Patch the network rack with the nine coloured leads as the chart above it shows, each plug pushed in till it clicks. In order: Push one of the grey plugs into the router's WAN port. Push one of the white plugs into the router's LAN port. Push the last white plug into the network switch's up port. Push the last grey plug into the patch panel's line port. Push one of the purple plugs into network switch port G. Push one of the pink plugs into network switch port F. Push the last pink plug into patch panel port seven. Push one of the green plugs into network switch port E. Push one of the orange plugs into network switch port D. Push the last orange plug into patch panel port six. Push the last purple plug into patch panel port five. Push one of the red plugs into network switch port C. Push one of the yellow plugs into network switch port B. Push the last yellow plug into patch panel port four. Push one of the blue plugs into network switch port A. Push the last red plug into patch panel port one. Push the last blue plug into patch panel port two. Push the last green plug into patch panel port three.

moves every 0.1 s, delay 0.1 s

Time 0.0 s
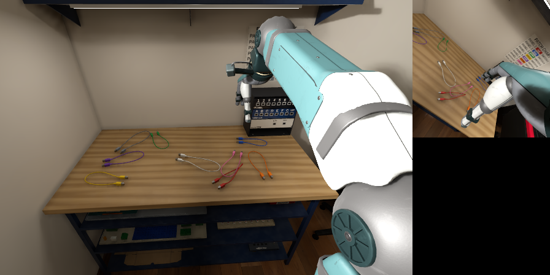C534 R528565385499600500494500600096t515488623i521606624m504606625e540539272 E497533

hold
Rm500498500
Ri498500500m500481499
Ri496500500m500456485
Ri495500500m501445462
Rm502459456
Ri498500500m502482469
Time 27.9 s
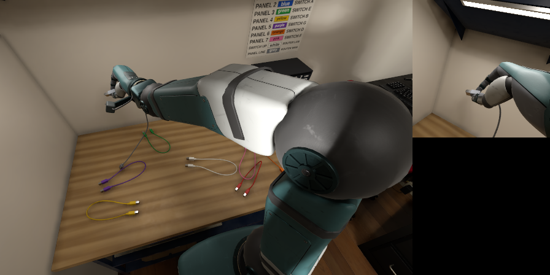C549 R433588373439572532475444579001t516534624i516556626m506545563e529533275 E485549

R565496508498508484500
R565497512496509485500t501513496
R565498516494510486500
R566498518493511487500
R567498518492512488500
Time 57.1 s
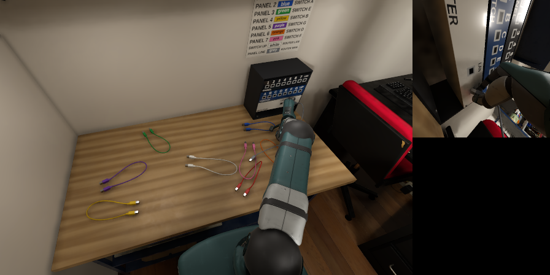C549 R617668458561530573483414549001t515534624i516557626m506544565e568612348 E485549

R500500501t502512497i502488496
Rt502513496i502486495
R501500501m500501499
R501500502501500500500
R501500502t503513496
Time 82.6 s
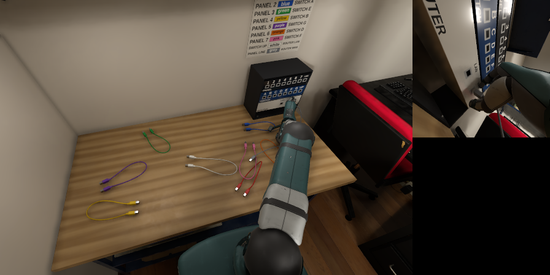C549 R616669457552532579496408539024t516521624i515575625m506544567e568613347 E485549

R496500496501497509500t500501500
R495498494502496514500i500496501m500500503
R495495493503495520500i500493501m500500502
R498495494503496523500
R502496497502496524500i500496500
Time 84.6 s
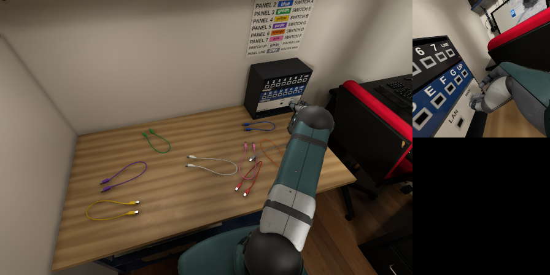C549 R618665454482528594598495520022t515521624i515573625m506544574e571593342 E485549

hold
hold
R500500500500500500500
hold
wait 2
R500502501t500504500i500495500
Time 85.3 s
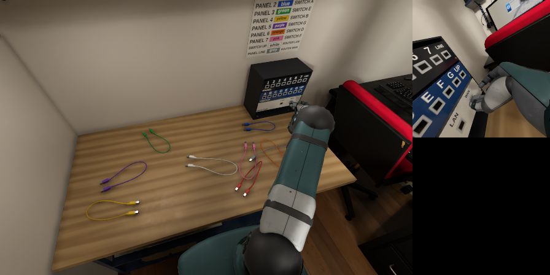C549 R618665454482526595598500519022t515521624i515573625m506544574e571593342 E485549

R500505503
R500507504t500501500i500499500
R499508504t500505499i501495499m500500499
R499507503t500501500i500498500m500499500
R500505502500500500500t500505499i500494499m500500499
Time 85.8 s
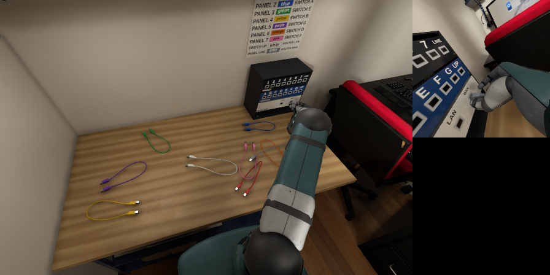C549 R618668456482526595598499519014t516526624i516567625m506544573e571596343 E485549

R500503501t500509498i500491498m500500497
R500501501t499499500i499502500m500500501
Rm500500502
R500500500
hold
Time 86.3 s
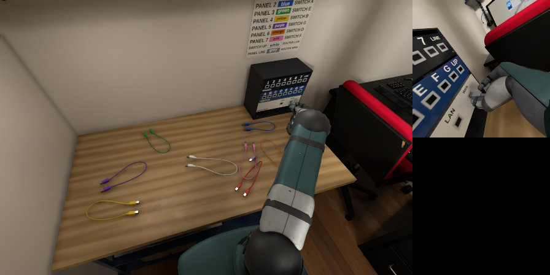C549 R618669456482526595598500519013t515527624i515567625m506543574e571598343 E485549

hold
hold
hold
hold
hold
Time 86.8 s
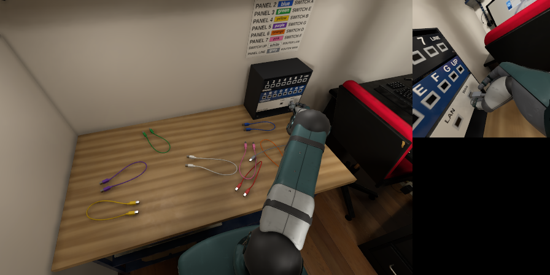C549 R618669456482526595598500519015t515526624i515568625m506543574e571598343 E485549

hold
R499501499t500504500i500496500
R499502497
Rt500504500i500496500
Rt500503500i500496500
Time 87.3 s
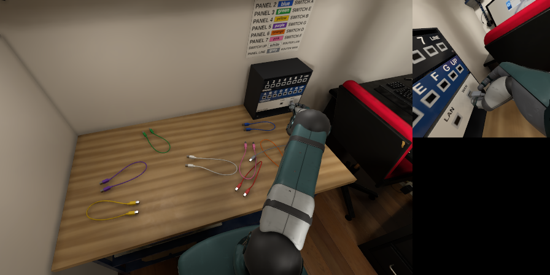C549 R618670455482526595598500519010t515529624i515565625m506543574e571598343 E485549

Rt500503500i500496500
Rt500503500i500496500
Rt500503500i500495500
Rt500503500
Rt500503500i500495500
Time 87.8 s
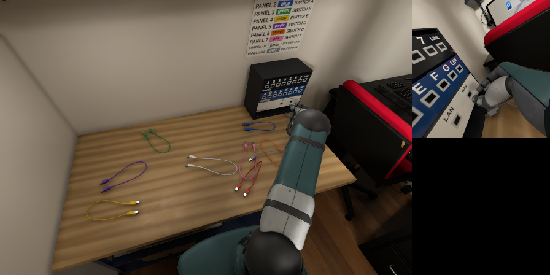C549 R618670455482526595598500519003t515533624i516559625m506543574e571598343 E485549

Rt500498500i501495500
Ri501495500
Rt500499500
Rt501506499i501496498m500500499
Rt500504501i500498500m500500501
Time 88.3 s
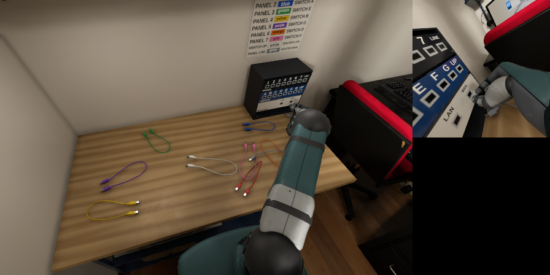C549 R618670455482526595598500519000t515533624i517552626m506543574e571598343 E485549

Rt500504500m500500501
R500499502t500503500
R500498504t500505500
hold
R500499501t500505500
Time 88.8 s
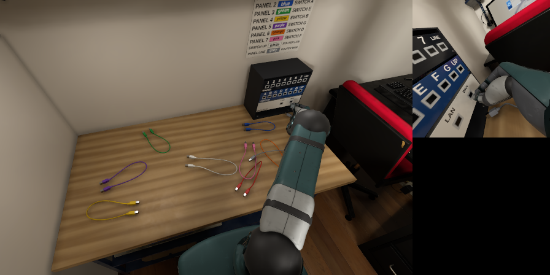C549 R618669456481526595598500519000t515539625i517551626m506543575e571598343 E485549

R500499501t500504498i501495498m500500499
R500499503500500500500t500504498m500500497
R499500504
R498500505t500505499i500499500m500500497
R498500505500499500500m500500499
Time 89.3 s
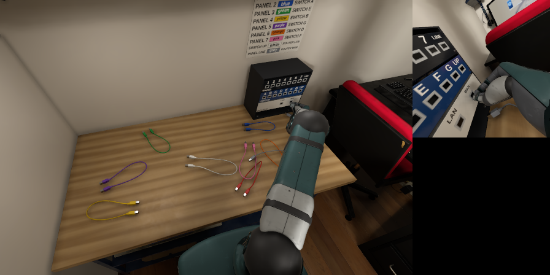C549 R618669458481526595598500520000t515538625i517548625m506543572e571599344 E485549

R498500505t500505499
R498501505t501506498i501497499
R498500505t501510497i501491497m500500499
R498501506t503522491i504478490m500500498
Rt505532483i507468481m500500497
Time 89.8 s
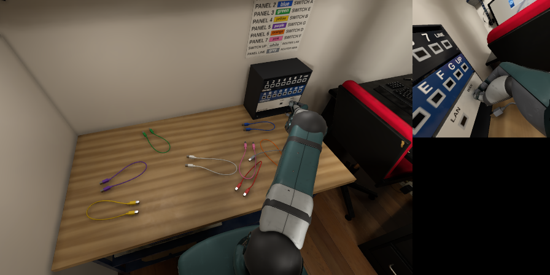C549 R617669460480526594598500521000t514541624i517551626m506544571e570600345 E485549

R502502502t506531482i508468480m500500497
R504502498t506527485i507472483m500500497
Rt506518491i505481490m500500497
R502499497t507503499i502500500m500500497
Rt505494503i500510504m500500497
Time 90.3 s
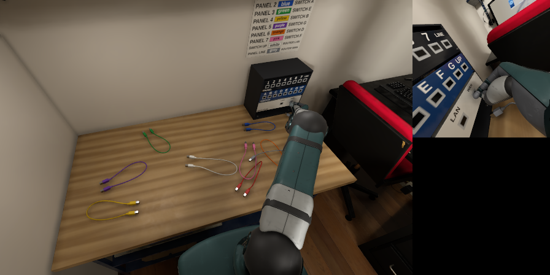C549 R617669459481526595598500520000t509552618i519537619m506544566e570600344 E485549

Rt504490505i499513505m500500497
Ri499511504m500501499
Rm500500501
Rt503491503i501508503m500500503
Rt503484504i500516505m500499505
Rt502476504i500525505m500499507
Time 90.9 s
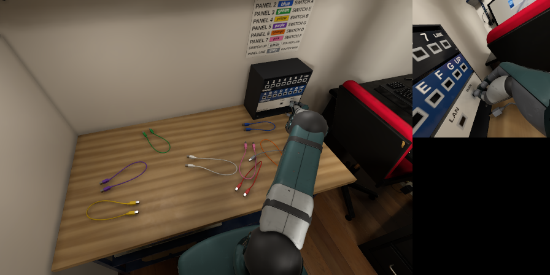C549 R617669459481526595598500520000t509549621i520543621m506544565e570600344 E485549

Rt503478502i500524503m500499507
Rt502487500i499514500m500500505
Rt502495500i499505500
Rt501499500i498500500
Rt501501500i498499500
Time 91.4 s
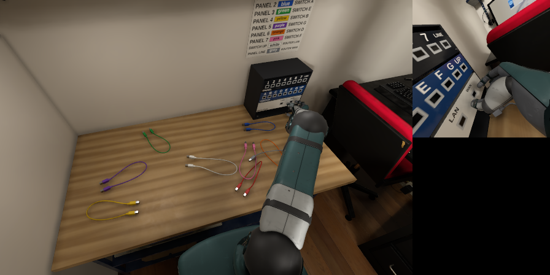C549 R617669459481526595598500520018t513523624i519571626m506543574e570600344 E485549

Ri498499500
hold
Rt501501500i498499499
hold
Rt501501500i499499500
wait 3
R502499494498500499500
R505499484494501498500
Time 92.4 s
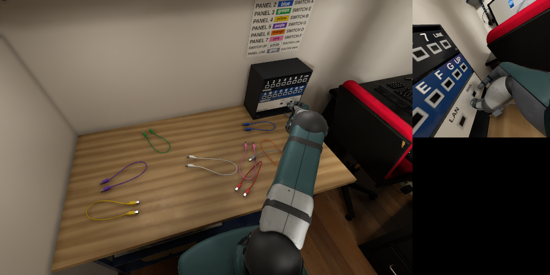C549 R617670459481527594598499520016t514525624i515569626m506543574e570600344 E485549

R509498475486500496500
R513498471477498493500
R515499470472496492500
R514502473472494494500
R512505478476494496500
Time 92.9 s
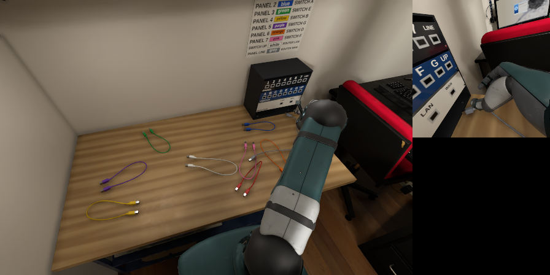C549 R624670444483560578597497524016t514525624i515569626m506543574e572585338 E485549

R509508484483495497500
R506507489489497498500
R503503495
hold
hold
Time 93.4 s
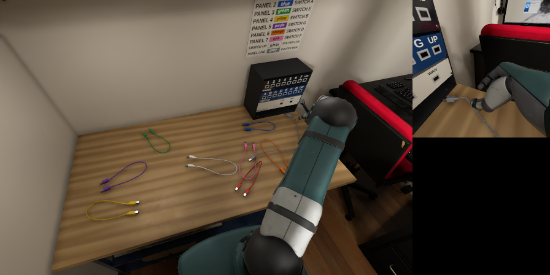C549 R627674437481577561595499531016t514525624i515569626m506543574e574581335 E485549

R498503506500499500500t501500500
R496506512t501504500i500495499
R494509516500498500500t501499500i500499499
R493509519500497500500t500504499i500495499
R492510520500497500500t500499500i500502500
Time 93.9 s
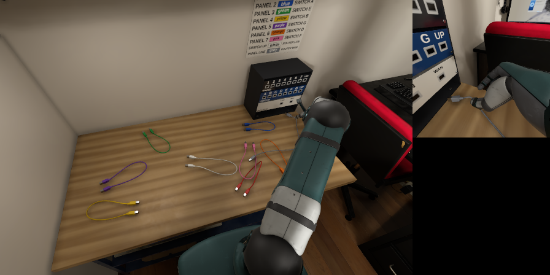C549 R625677442479577560594500533013t515526624i516566625m506543574e574585337 E485549

R492511520
R492511520500498500500t500499501i499503501
R492511519500498500500
R493513516500498500500
R496513512
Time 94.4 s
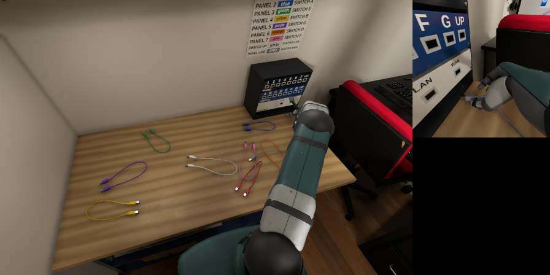C549 R621683453476577559593500537014t515526624i515568626m506543574e572597342 E485549

R498511506
R499508502501500499500
R499505501
R500502501500500500500
R500500500
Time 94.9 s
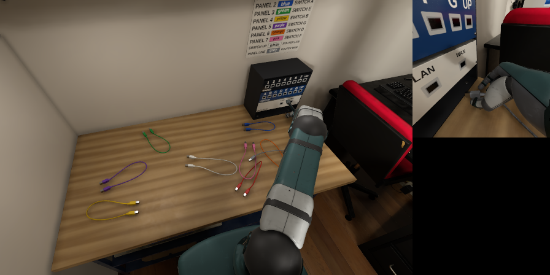C549 R620688456476577559592499538014t515526625i515568626m506543574e572604344 E485549

hold
Rt500506500i500494500
R500498499
R500497498t500506500i501494500
Rt500505500i501493500
Rt500505500i501494500
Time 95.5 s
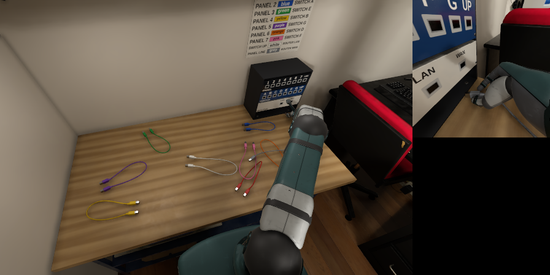C549 R620687455476577559592500538006t515532625i515563626m506543574e572603344 E485549

Rt500505500i501494500
Rt500503499i500496499
Rt500504498i500495498m500500498
Rm500500497
Rm500500497
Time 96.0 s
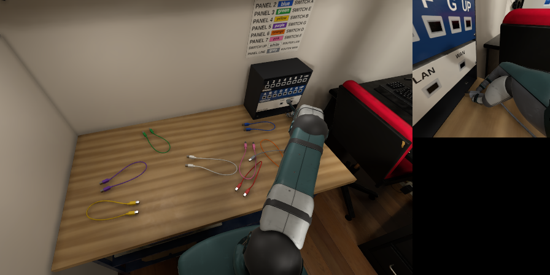C549 R620687455476577559592500538002t515534625i516558626m506543574e572603344 E485549

Rm500500497
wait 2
Rt501509498i501493498m500500498
R500499499501499499500t502513496i502489496m500500497
R501493493503497493500t501514496i502488496m500500497
R502486487505494486500i502487495m500500497
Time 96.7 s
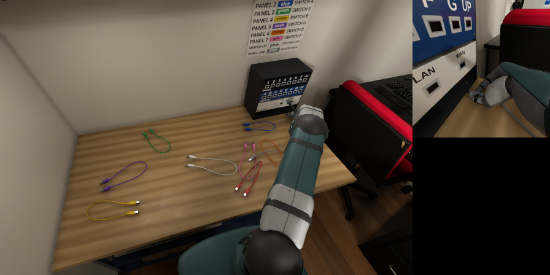C549 R620687455476577559592499539001t515535624i516557626m506544568e572602344 E485549

R501480484507491478500m500500497
R499478483508489471500
R497478486508490467500i502488496m500501498
R496480489508491465500t502514495m500501498
R494482492508493465500
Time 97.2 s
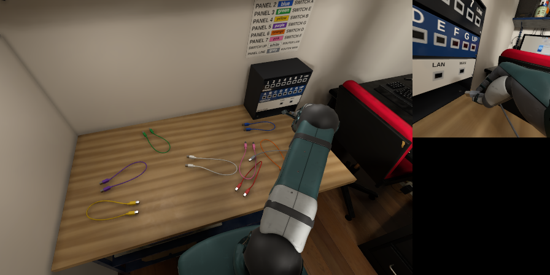C549 R621677447500574567574455550001t515535624i516557625m507544564e572590341 E485549

R493483494509495465500
R493485496509497465500
R493487499509500465500
R492490504509501468500
R492494511509502472500
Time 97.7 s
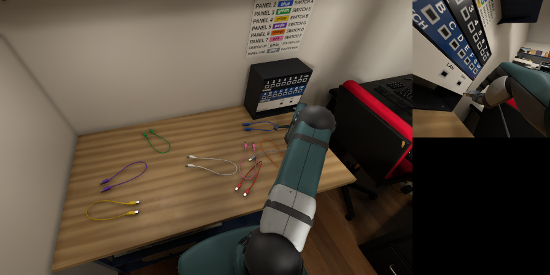C549 R619666444538550578525413543001t515535624i516557626m507545563e571594342 E485549

R494500518508501482500
R495505522506499491500
R496505515
hold
hold
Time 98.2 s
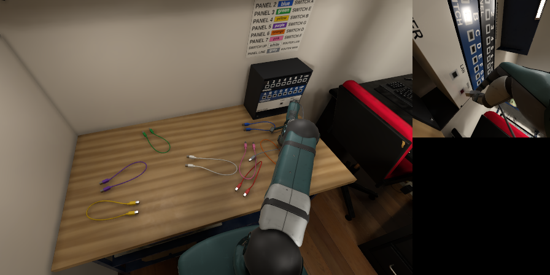C549 R617665452551527582499405533001t515535624i516557626m507545563e570610346 E485549

hold
hold
R500500500
hold
R500500502
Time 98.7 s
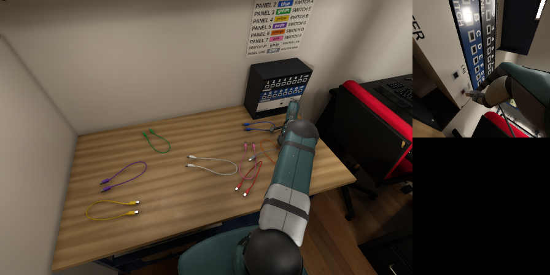C549 R617665452551527582499405532001t515535624i516557626m507545563e570610346 E485549

R499500504
R498500504499500500500
R498500504498500500500
R499500504
R500500504
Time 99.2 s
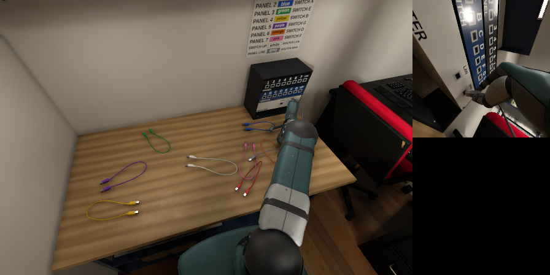C549 R616666454551529581499406534001t515535624i516557626m507545563e569610347 E485549

R500500503
R500499502
R501499501
R502499501
R502499502
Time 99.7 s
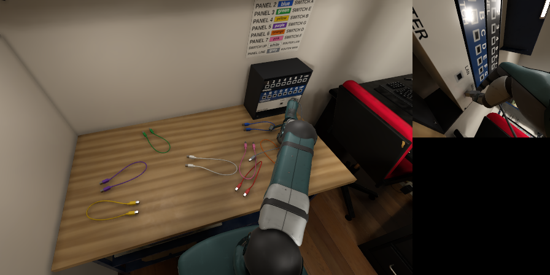C549 R617666455550529581499406534001t515535624i516557626m507545563e569611347 E485549

R502499502501500500500
hold
R500499501
R499499501501500500500
R499499502
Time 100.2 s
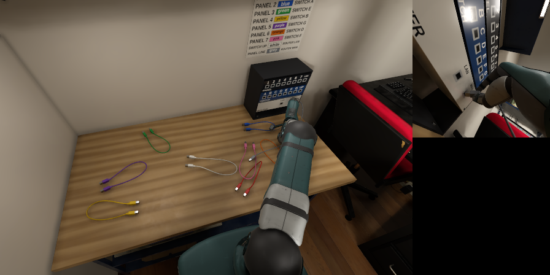C549 R617665456550528582499406533001t515535624i516557626m507545563e569612347 E485549

hold
R499500502t504513496
R499500501
R500500500500500500500
hold
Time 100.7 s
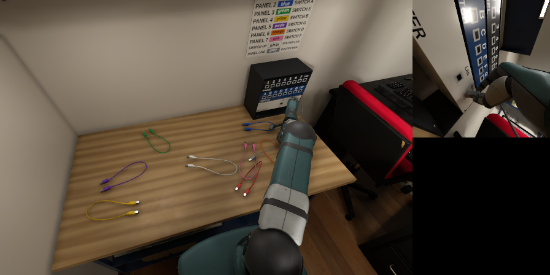C549 R617665456550528582498406533001t514535624i516557626m507545563e569612347 E485549

hold
hold
hold
hold
R500500501501500500500t505512496i502489496
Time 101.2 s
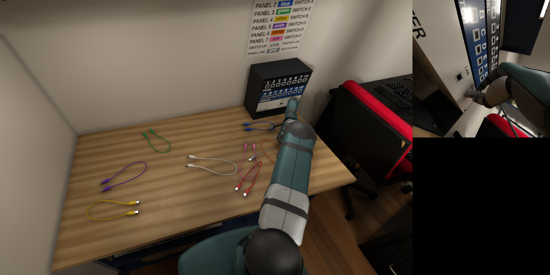C549 R617665456550528582498406533001t514535624i516557626m507545563e569612347 E485549

R500501501502500500500t505512497
R500503501t505511497i501490497
R500504501499500500500i501491497
R500504501
R500505501498500500500t505510497
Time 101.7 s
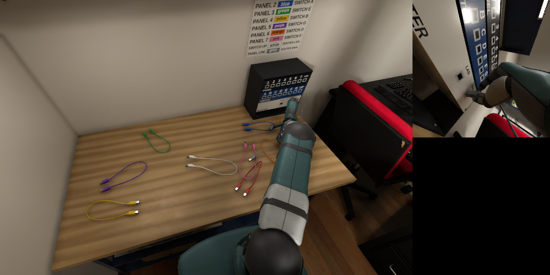C549 R617666456550527582498405532001t514535624i516557626m507545563e569613347 E485549

R500505502498500500500
R500505502498500500500
R500506502497500500500
R500506502497500500500
R500504502498500500500
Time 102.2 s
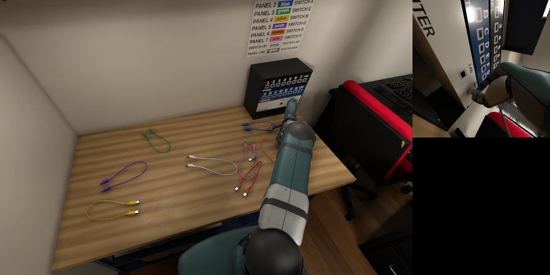C549 R617668456551530581498407536001t517535624i516558626m507545563e569613347 E485549

R500504501498500500500
R500505502498500500500
R500504502498500500500
Rt500509497
R499503502
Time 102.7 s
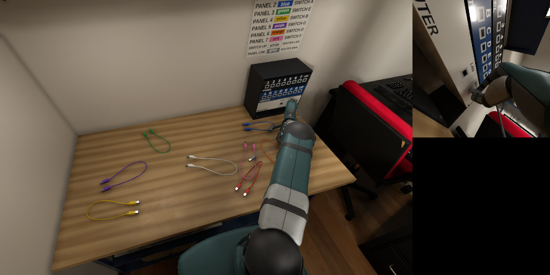C549 R617668457551531580498407538001t518535624i516558626m507545563e569613347 E485549

R499502502500500500500
hold
hold
R500503502t500511497i502490497
R500504502499500500500t500512496i502489496
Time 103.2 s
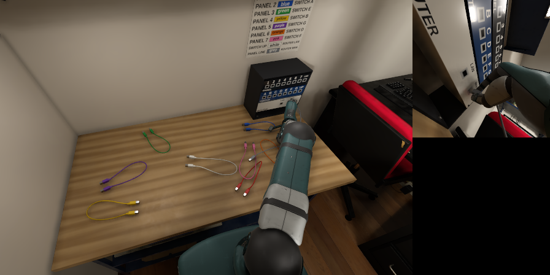C549 R617668457551531580498407537001t518535624i516557626m507545563e569613347 E485549

R500505501498500500500i502488496
R501505501t499512496
R501505501498500500500
hold
R500505502498500500500
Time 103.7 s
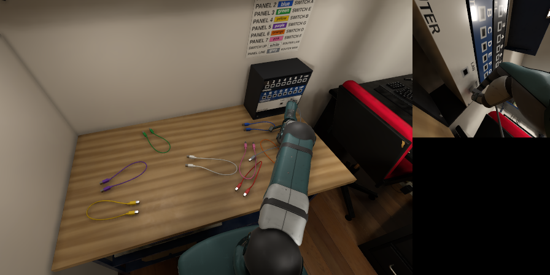C549 R617669456552532580497408538001t518536624i516558626m507545563e569613347 E485549

hold
R500504502499500501500
R500503503500500501500
R499503503
R499503504
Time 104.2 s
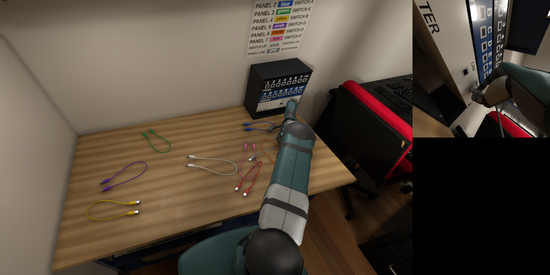C549 R617669457551532580498408538001t518536624i516558626m507545563e569613347 E485549

R499502504500500500500
R499503504t498511496i502487495
R499503504
R499503504
hold
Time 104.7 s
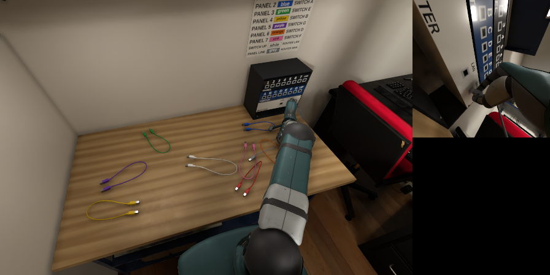C549 R617668457551531580497407538001t515535624i516558625m507545563e569614348 E485549

hold
hold
R499505502498500501500
R499506502t502519493i504479491m500500501
R500507502498500501500t504530487i507469484
